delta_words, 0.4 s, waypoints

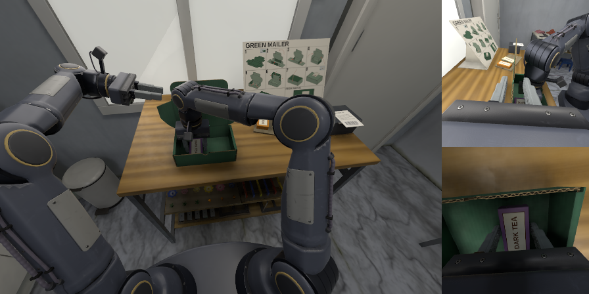R -95 468 418, 0 100 0, -99 0 -11, 59. L -198 267 471, 96 24 11, 12 -1 -99, 30. Base. Camera 485, 0 74 67, 100 0 0

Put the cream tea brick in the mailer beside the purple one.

R left 1 up 22 near 1 tipaway 0 open 7 L right 0
